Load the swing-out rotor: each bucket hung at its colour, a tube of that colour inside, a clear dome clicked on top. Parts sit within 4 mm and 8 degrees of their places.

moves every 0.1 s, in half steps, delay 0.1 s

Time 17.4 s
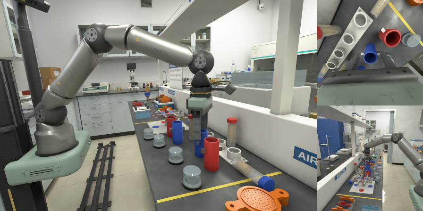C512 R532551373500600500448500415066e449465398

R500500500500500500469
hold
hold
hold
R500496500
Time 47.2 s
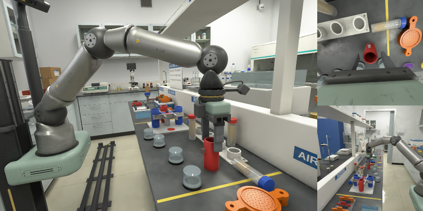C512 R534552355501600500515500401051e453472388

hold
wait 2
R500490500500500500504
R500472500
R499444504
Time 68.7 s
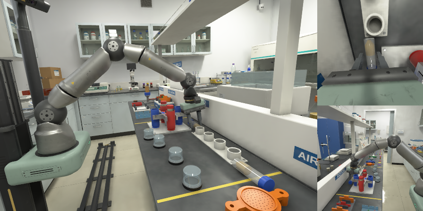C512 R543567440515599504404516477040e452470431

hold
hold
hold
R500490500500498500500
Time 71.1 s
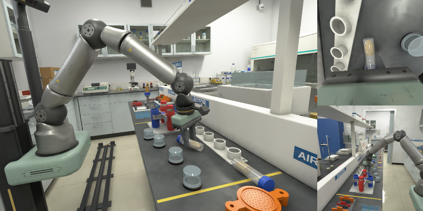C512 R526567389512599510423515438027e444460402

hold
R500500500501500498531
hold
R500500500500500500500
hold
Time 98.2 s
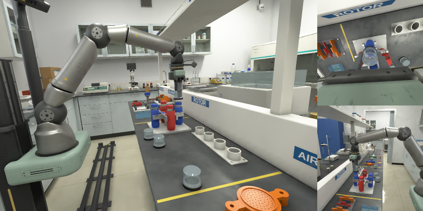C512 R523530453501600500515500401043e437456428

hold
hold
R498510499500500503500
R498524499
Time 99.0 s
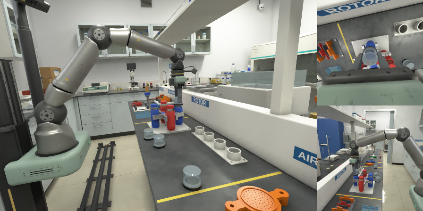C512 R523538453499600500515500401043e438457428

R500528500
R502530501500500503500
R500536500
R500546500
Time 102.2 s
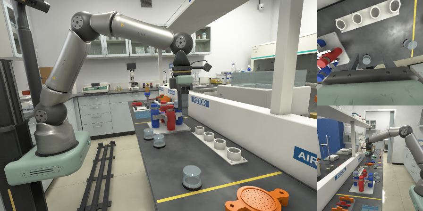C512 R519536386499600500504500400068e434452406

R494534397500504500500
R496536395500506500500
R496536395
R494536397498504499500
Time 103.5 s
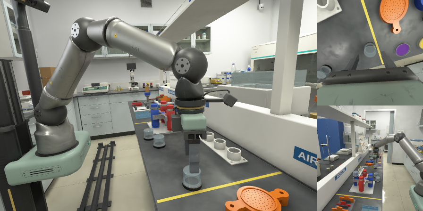C512 R517554338500600500497500400068e445465384

R502548501
R502560501
R500544500
R500522500
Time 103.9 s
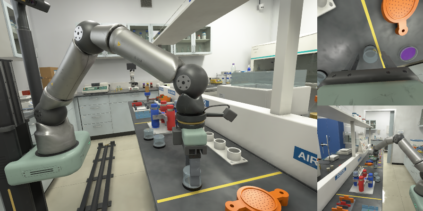C512 R517564338500600500497500400068e447468383

R500508500
hold
hold
R500500500500500500460
hold
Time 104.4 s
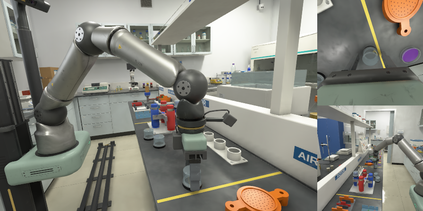C512 R517566338500600500497500400068e448469383

hold
hold
R500496500
R500476500
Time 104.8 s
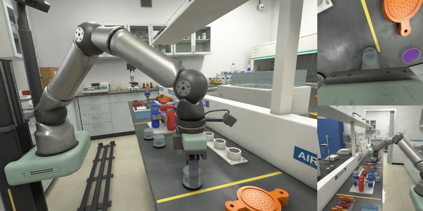C512 R517566338500600500497500400042e448469383

R501450506500498500500
R498426524500496500500
R496416549500496500500
R496426574500496500500
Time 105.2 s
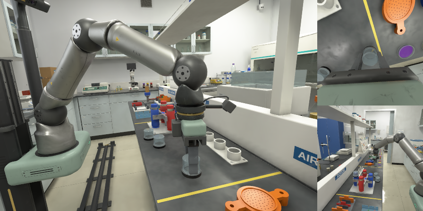C512 R517556340500600500499500400042e445465385

R495446591502494501500
R494460601502494501500
R494470604500496500500
R493474606500496500500
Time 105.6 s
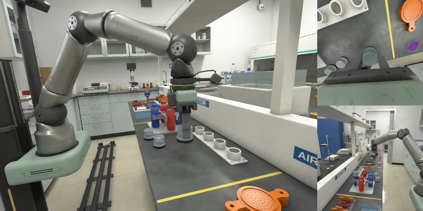C512 R516542360501600500503500400042e437456395

R493476606500494500500
R493476606500494500500
R493476609502494501500
R493476609502496501500
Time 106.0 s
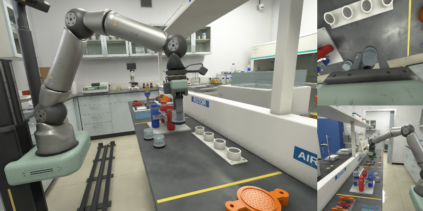C512 R514537383501600500507499400042e430450405

R493476606500496500500
R493476606500494500500
R495478607502494501500
R495482607502496501500
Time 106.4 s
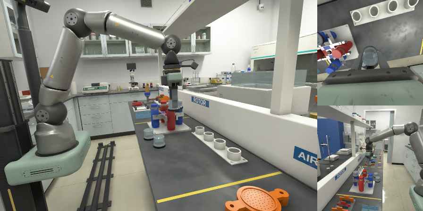C512 R512531408501600500511500401042e425447412

R494486604500496500500
R494496586500496500500
R497508560500496500500
R499508530
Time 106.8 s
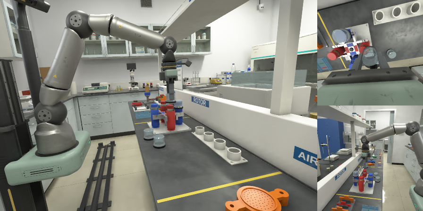C512 R511529430500600500514500401042e424447418

R500504510
hold
hold
R500512497
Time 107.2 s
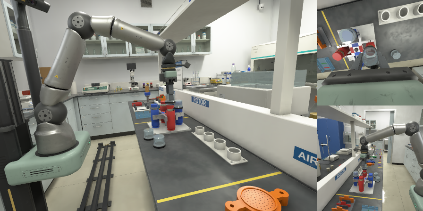C512 R511530434500600500515500401042e425448419

R500526497
R500536497
R498538499
R500536500
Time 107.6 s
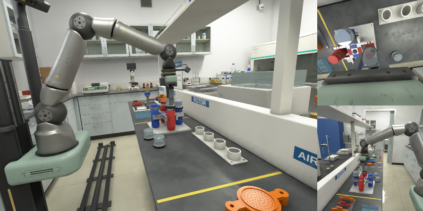C512 R511536433500600500515500401042e426448419

R502530501
R500528500
R498528499
R498536499500500503500
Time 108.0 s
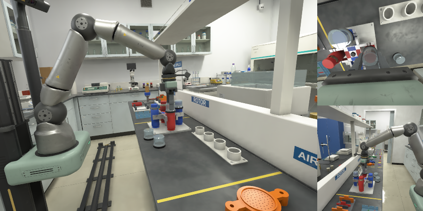C512 R511541433501600500515500401042e428449419

R500544500
R498544499499500504500
R498542499
R498524499500500503500
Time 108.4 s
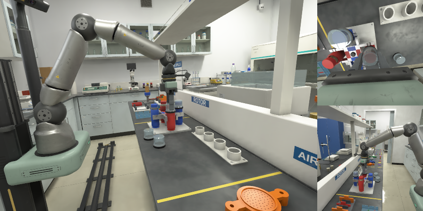C512 R511541433501600500515500401042e428449420

R498508499500500500500
R498504499
hold
R500502500
hold
R500502500500500500526
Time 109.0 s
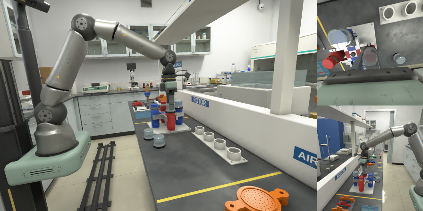C512 R511541433501600500515500401042e428449419

hold
R500502500
hold
R500496500
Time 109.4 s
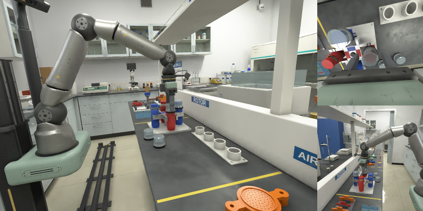C512 R511542433501600500515500401068e428449419

R500482500
R500462497
R496432489499504502500
R491416477499506502500
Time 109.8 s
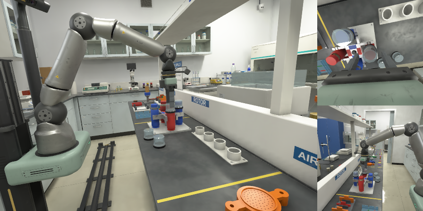C512 R511535433500600500514500401068e426448419

R480442449500508500500
R470484423500508500500
R468526416500508500500
R470556421500508500500
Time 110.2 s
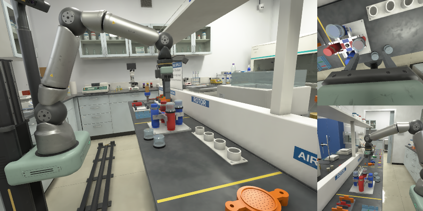C512 R506526420501600500508500400068e419445415

R471570425500508500500
R473574429500510500500
R474578434500510500500
R479578441500508500500
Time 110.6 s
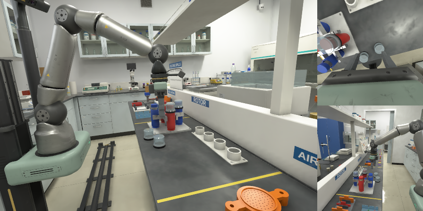C512 R499542404501600500501500400068e417444411

R484562456500506500500
R490542474
R495522491
hold
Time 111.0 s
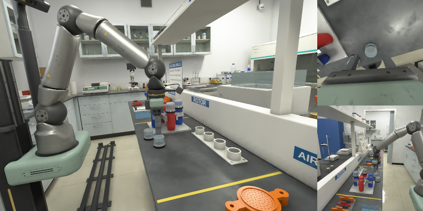C512 R496554395500600500498500400068e421446409

R500500500
hold
R500504500
R500532500
R498558499
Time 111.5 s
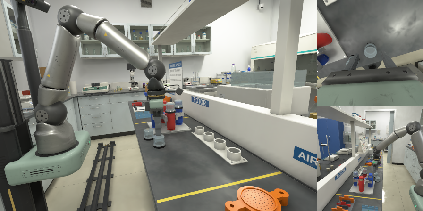C512 R496555395501600500498500400068e422446409

R498554499
R499534502
R499516502
R500504500
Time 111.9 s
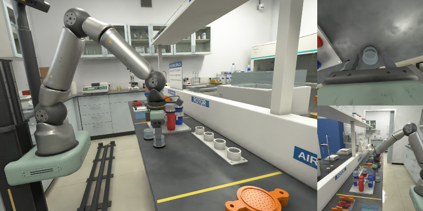C512 R496565395500600500498500400068e428449408

hold
hold
R500500500500502500460
hold
hold
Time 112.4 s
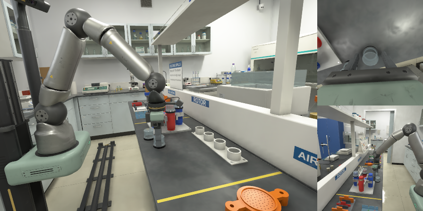C512 R496566395501600500497500400068e428449408

hold
R500496500
R500480500500498500500
R500458503500496500500
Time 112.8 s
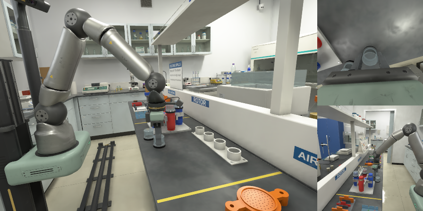C512 R496566395500600500497500400043e428449408

R497430516500494500500
R496410533500494500500
R495410556500494500500
R494424573499492502500
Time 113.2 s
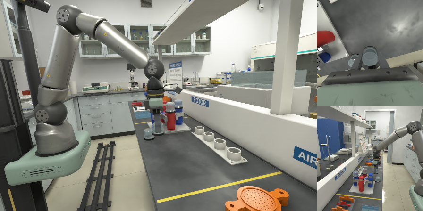C512 R496551399501600500501500400043e419445410

R494434583499492502500
R493442593502492501500
R494448596502492501500
R491454599500492500500
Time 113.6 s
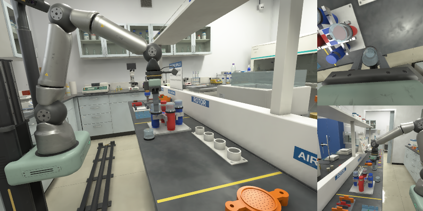C512 R494535417500600500507500400043e411442413

R491466602500492500500
R493480600500492500500
R494500576
R496514546501496498500
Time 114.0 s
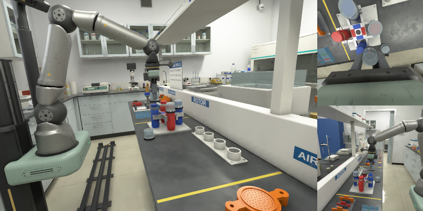C512 R492528439500600499513499401043e409441417

R499514520
R501506506502500501500
hold
hold
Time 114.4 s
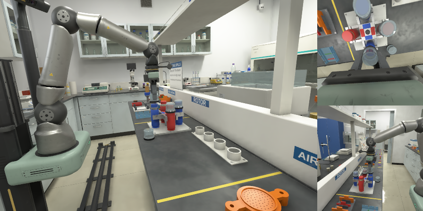C512 R492530446500600500515500401043e410442419

R498512499
R498526499
R500536497
R501540498
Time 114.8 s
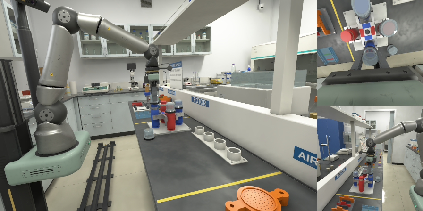C512 R492533445500600500515500401043e411442419

R500536500
R499530502
R500528500
R500526500
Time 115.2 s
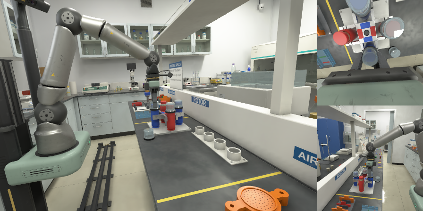C512 R492541445500600500514500401043e414443420

R500532500499500502500
R500540500
hold
R501538498
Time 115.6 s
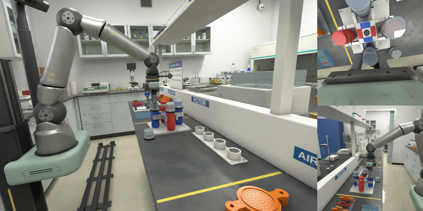C512 R491541445501600500515500401043e414443420

R501522498
R500508500500500500500
R500504500
hold
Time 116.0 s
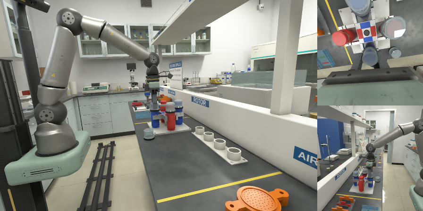C512 R492541445500600500515500401043e414443420

hold
R500500500
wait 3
R500500500500500500525
hold
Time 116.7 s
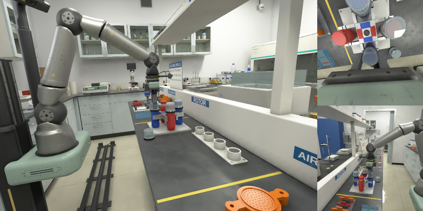C512 R492541445500600500515500401043e414443420

hold
hold
R500494500
R501480498
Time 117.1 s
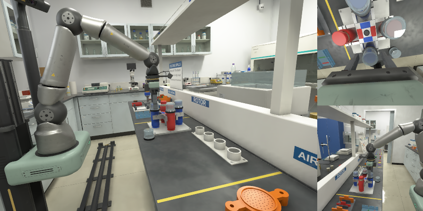C512 R491541445500600500515500401068e414443420

R499458494500498500500
R497430487500490500500
R493422471500484500500
R486444444499482502500
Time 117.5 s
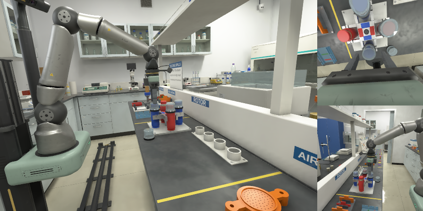C512 R491532444501600500518500402068e410442418

R484480425499480502500
R482522421500478500500
R485556428500478500500
R487574440500478500500
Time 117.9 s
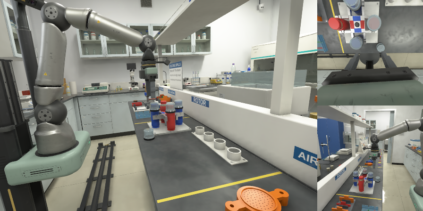C512 R488528427500600500535500406068e403440413

R490584453500478500500
R491590461498478499500
R494584469498480499500
R495562481500486500500
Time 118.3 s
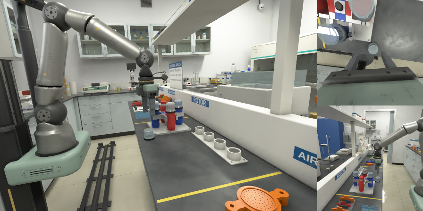C512 R486545418501600500549500413068e407441413

R496538489500492500500
R498516496
hold
hold
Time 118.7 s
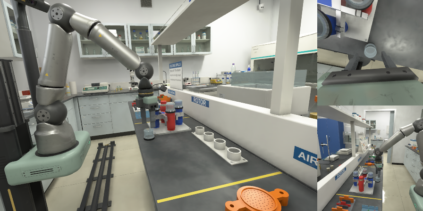C512 R485554415501600500555500416068e412442412

R500532500
R498562499
R500556497
R500532500
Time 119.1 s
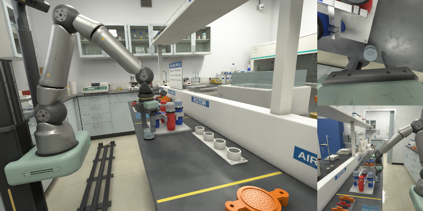C512 R485562415500600500555500416068e416443413

R499514502
R500504500
hold
hold
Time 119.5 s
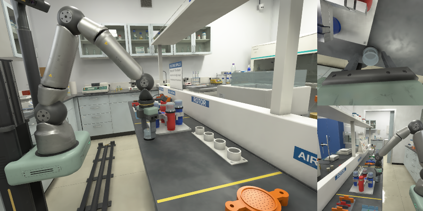C512 R485566415501600500555500416068e419445413

R500500500500500500460
hold
hold
hold
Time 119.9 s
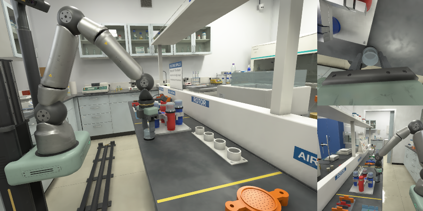C512 R485566415501600500555500416043e419445413

R502496501
R502474501
R500448500500502500500
R497420500500504500500
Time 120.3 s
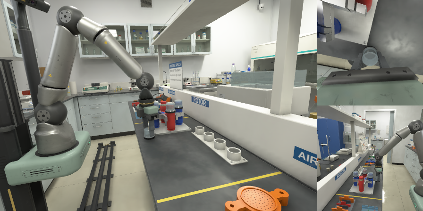C512 R485564415501600500555500416043e417444413

R500400503500506500500
R505394512499506502500
R510398526499506502500
R519410549500506500500
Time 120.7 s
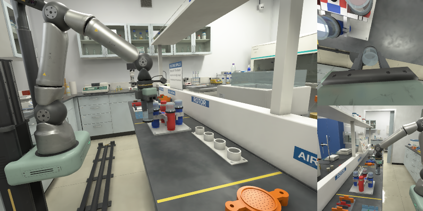C512 R485543416501600500552500414043e406440412

R526424569500506500500
R534448585502508501500
R538470596502508501500
R539486600500506500500
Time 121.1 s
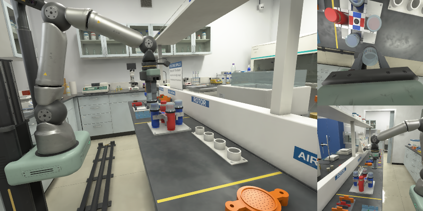C512 R491526430500600500547500412043e405440414

R540496603500506500500
R538508601501506498500
R536518597501506498500
R529526575
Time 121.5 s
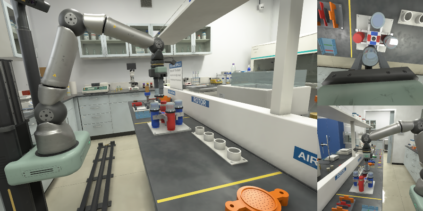C512 R499525453500600500542500409043e417444422

R519530549500504500500
R509520523
hold
hold
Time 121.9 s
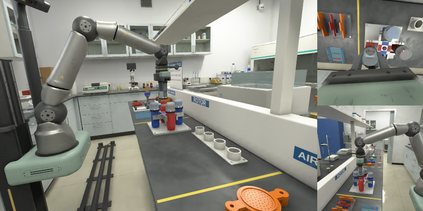C512 R504530465500600499540499408043e425449427

hold
hold
R500512497
R500526497
